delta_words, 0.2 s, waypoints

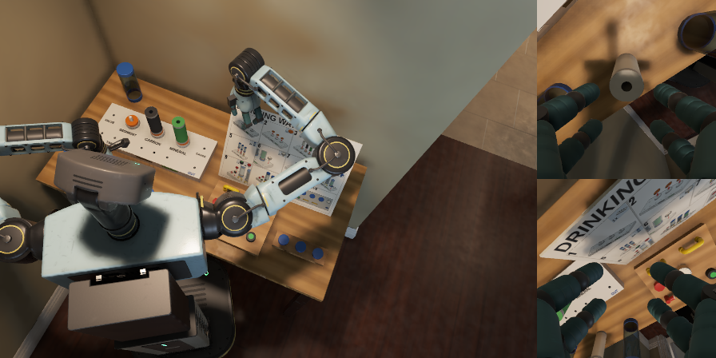R 7 1011 662, 0 100 0, 53 0 -85, 38, tips 19 -27 131, 19 28 131, -19 27 131, -19 -27 131. L -399 1156 536, 0 100 0, 52 0 -86, 44, tips 18 30 131, 19 -30 131, -19 -30 131, -19 30 131. Base. Camera 1322, 7 91 42, 100 -8 0

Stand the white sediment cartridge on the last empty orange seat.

R right 0 close 1t500500500i500500500m500501500 L down 13 near 1 tipaway 0 close 1t500500500i500500500m500500500r500500500 B500500500
